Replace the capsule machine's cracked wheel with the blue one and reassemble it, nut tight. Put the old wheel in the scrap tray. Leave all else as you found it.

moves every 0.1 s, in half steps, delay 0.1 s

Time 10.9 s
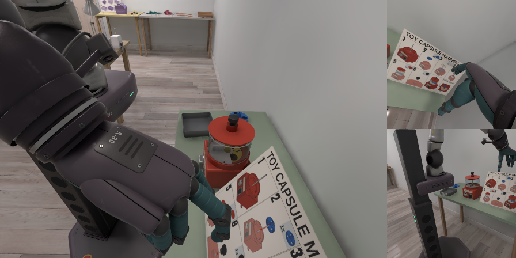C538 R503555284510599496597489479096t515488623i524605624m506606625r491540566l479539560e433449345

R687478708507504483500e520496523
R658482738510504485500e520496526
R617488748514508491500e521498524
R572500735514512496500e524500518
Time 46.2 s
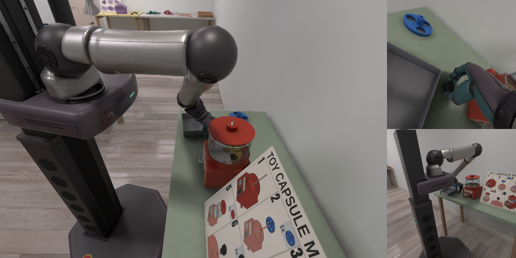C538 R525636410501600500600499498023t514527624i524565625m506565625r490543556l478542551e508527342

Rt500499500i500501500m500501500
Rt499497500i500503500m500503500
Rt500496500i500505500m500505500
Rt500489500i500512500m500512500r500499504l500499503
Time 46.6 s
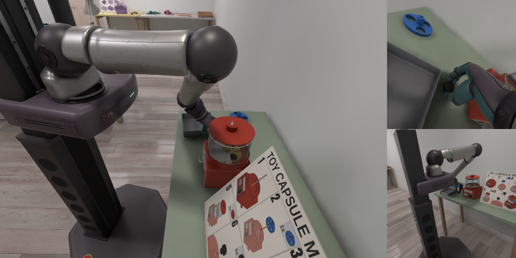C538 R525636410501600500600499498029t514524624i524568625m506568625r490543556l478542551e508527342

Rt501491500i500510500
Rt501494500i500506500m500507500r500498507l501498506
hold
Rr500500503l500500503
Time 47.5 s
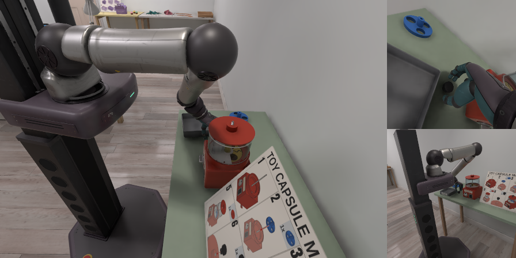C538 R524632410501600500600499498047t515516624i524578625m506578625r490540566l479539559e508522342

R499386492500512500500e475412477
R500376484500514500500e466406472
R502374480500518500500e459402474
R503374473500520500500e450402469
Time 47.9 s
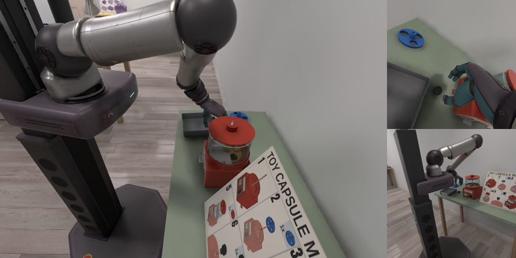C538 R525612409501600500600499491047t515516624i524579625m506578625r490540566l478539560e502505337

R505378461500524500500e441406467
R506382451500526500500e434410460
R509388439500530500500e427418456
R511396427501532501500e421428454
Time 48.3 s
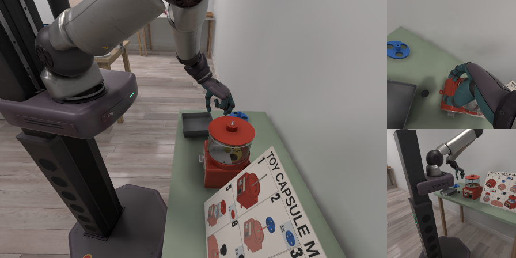C538 R526590402501600500597499476047t515516624i524579625m506578625r490540566l478539560e491489331

R515410414500536503500e419436452
R517422403500540500500e422448455
R518438395500542500500e428460458
R519452391500540500500e434472460
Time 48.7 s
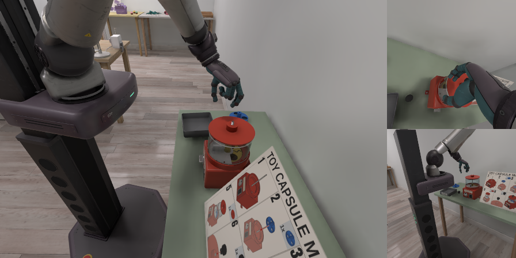C538 R529574386500600500589500454047t515516624i524579625m506578625r490540566l478539560e476479322

R515478404500534500500e453486469
R512502423500528500500e475500477
R507522450500518500500e499512486
R504532471499510501500
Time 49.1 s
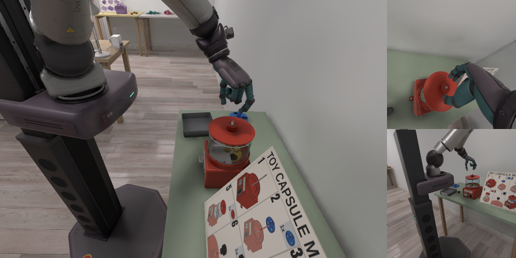C538 R532571370500600501577500437047t515516624i524579625m506578625r490540566l478539560e470477317

R501526487
hold
hold
hold
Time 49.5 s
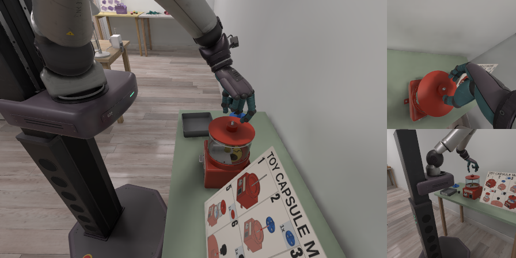C538 R533575367499600500576500435047t515516624i524579625m506578625r490540566l478539560e472479317

R497514500
R497528500
R496540502
R499542501
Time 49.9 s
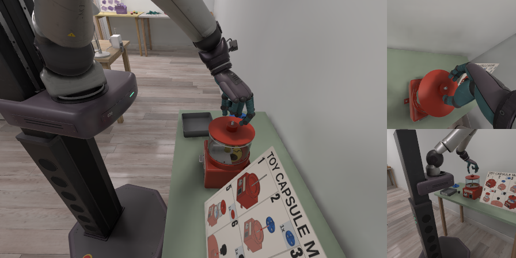C538 R533579367499600500576500435047t515516624i524579625m506578625r490540566l478539560e474481317

R496540502
R497532500500500497500
R497520500
hold
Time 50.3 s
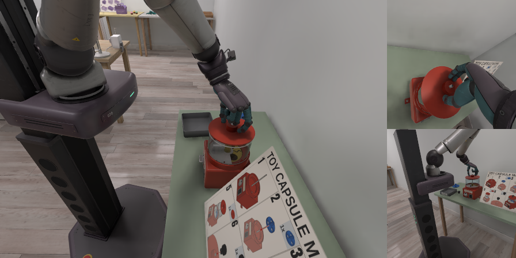C538 R532586368500600500576500435047t515516624i524579625m506578625r490540566l478539560e478484318

hold
Rt500505500i500495500m500495500
hold
Rt500505500i500495500m500495500
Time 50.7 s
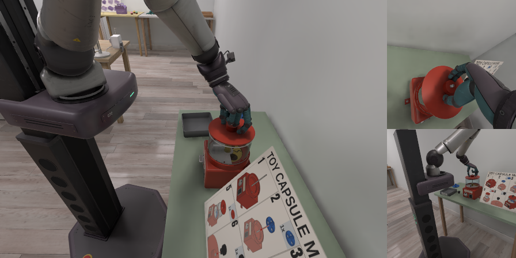C538 R532586368501600500576499435041t515519625i524575625m506574625r490540566l478539560e478485318

Rt500505500i500495500m500495500
Rt500504500i500495500m500495500
Rt500504500i500495500m500495500
Rt500505500i500495500m500495500
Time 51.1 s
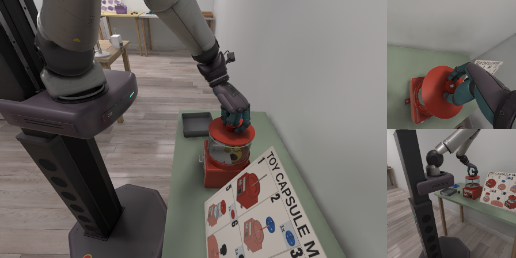C538 R532586368501600500576500435031t515523625i524569625m506569625r490540566l478539560e478485318

Rt499500500i500495500m500499500
Rt500501500i500499500
Rt500509498i499496499m500496498r500500499l501500499
Rt502519495i499493498m500492497r500500497l501500497
Rt501518495
Ri499492498m500492498r500500497
Rt501516496r500500497l500500498
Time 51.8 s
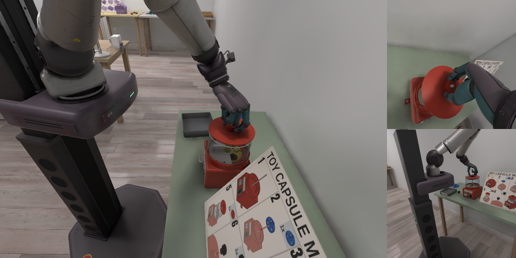C538 R532586368501600500576499435027t515525624i524567626m506568625r490540563l479539557e478485318

Rr500500497l500500498
Rm499491497r500500497l501500498
Rt502517496r500500497l501501498
Ri498491498l500501498
R497496500t502518495r500501497l500500498
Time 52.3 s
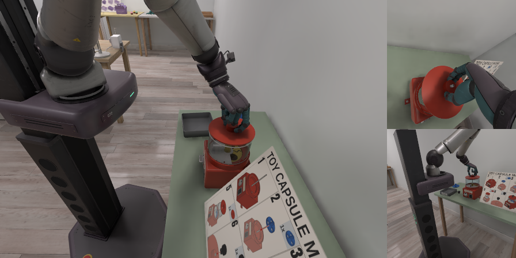C538 R532586368501600500576499435027t515525624i524567626m506567625r491540560l479540554e478485318

R497480500i499491497l500500498
R499462499t502519495m500491497l500501498e479484497
R499446499i499490497r499501499e469474496
R497440500t501520495e467472498
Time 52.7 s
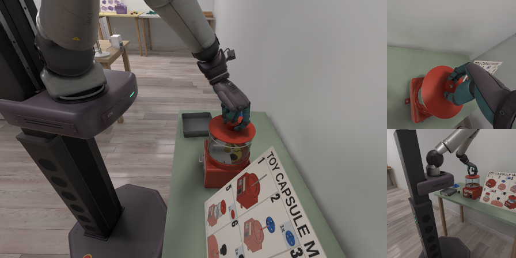C538 R532582368501600500576499435026t515525624i524567625m506567625r491541557l479541552e475482317

R500434503t502522493i498489497m500490496r499501499
R504434511500502500500r500502499
R512444529500504500500
R522460551500506500500
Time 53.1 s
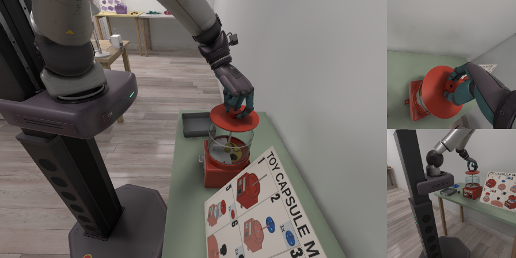C538 R533571369501600500575499434026t516526624i524567625m506567625r490542556l478541551e471476319

R535482579501508501500
R544500595500508500500e585530570
R548518606500510500500
R548532606500510500500
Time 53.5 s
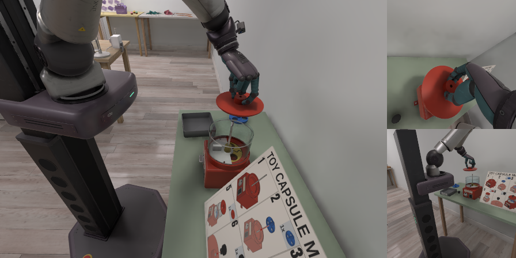C538 R540568383500600500572500431026t516526624i524567625m506567625r490543556l478541551e484480330

R546546602500510500500
R541558595500508500500
R538570587500508497500
R535582579500508497500t501521494e563578580
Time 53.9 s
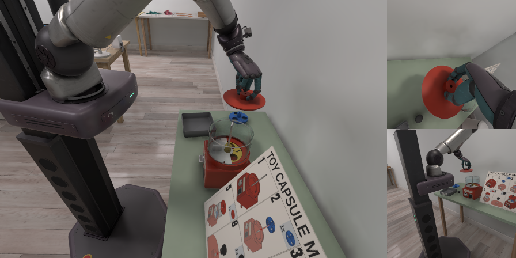C538 R548577401499600500568500426026t516526624i524567625m506567625r490543556l478541551e498490347

R530592566501506499500
R525602557500506500500
R520608544
R515612537501504499500
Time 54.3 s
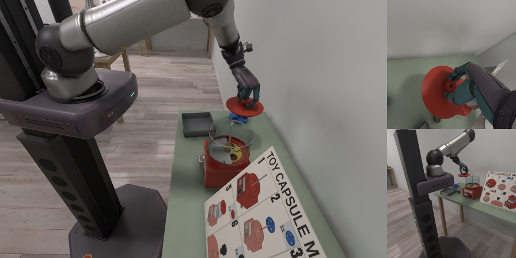C538 R555597414500600500564500423026t515526624i524567625m506567625r490543556l478541551e507505360

R512616529
R508616521501502499500
R507616514
R503610508e512586532
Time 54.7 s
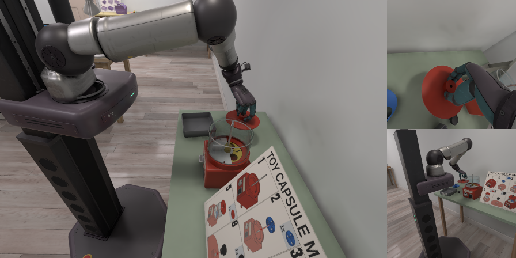C538 R557616419500600500563500423026t515526624i524567625m506567625r490543556l478541551e511520369

R499594504e507572525
R499574501e504558522
R499550499e502540515
R499532499
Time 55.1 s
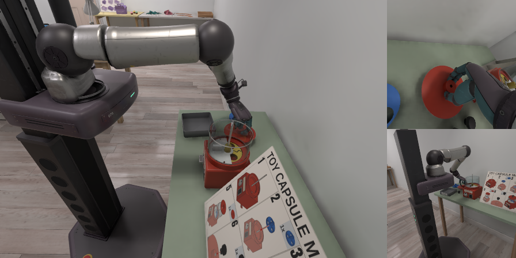C538 R557633420500600500563500423026t515526624i524567625m506567625r490543556l478541551e512531372

R499518499
R497510500
hold
hold
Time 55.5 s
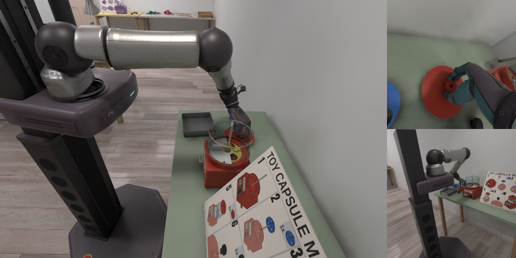C538 R557637420500600500563500423026t515525624i524567625m506567625r490543556l478541551e512533373

R499498499
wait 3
Rt500516496i499491498m500492498
Rt500506499i500497499m500497499
Rt500499500i500501500m500501500
Rt500497500i500504500m500503500
